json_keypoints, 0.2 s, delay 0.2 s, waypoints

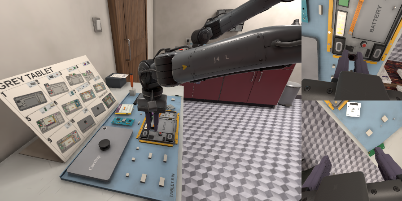R 110 -212 144, 18 21 -96, 76 -65 0, 94. L 283 90 64, -1 3 -100, -99 12 1, 16. Base. Camera 254 511 395, 7 -88 -47, -100 -8 -1
{"right": {"points": [88.2, -237.1, 259.6, 66.1, -175.7, 143.9, 153.1, -249.3, 144.4]}, "left": {"points": [283.7, 87.0, 184.0, 265.0, 92.3, 64.2, 300.9, 87.9, 63.8]}, "base": [0.0, 0.0, 0.000]}

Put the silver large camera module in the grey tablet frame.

{"right": {"points": [88.5, -237.2, 259.4, 66.3, -175.7, 143.7, 153.4, -249.3, 144.1]}, "left": {"points": [285.7, 34.0, 184.0, 269.8, 35.7, 64.0, 302.1, 32.5, 64.0]}, "base": [-0.6, 0.2, -0.001]}
